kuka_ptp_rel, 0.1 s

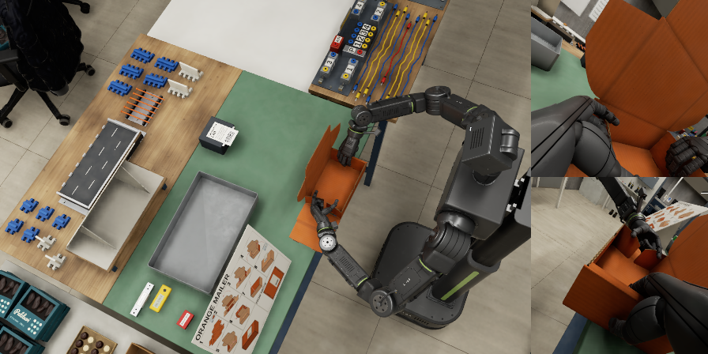R joints 41 38 -54 89 87 -65 -49, 478 -109 35, -9 7 -99, 15 99 6, 11, tips 13 37 102, 18 57 104, 3 64 105, -10 63 102, -23 63 91. L joints 15 40 -39 88 138 -26 -17, 503 95 71, -4 -99 -16, -100 4 1, 52, tips 15 6 103, 13 -80 106, 6 -37 62, -8 -34 56, -18 -32 51. Torso joints 783. Base. Camera 266 788 1853, 25 -34 -91, -90 -44 -8

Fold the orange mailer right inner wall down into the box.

R: GRIP(0.0)
R: SET_thumb({thumb_x 0.5, thumb_y 0.8, thumb_z 2.6})
R: SET_index({index_x -0.7, index_y -1.2, index_z 0.4})
R: SET_middle({middle_x 0.0, middle_y -1.9, middle_z 0.6})
R: SET_little({little_x 0.0, little_y -2.5, little_z -0.2})
L: GRIP(52.9)
